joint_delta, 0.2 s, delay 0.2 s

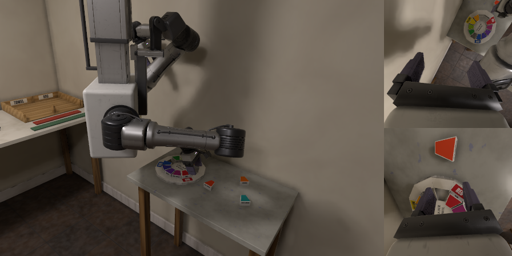R joints 90 12 -115 128 -122 80 -25, 344 -3 866, 30 0 -95, -52 -84 -16, 59. L joints 134 -14 43 137 40 111 -164, 130 374 1297, 50 -4 -87, -39 -90 -18, 94. Torso joints 465. Base. Camera 181 -1030 1534, 12 91 -41, 99 -11 5

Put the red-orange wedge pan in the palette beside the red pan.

R503513483367591544486500 L499500501503501498499500 T501 B500500500
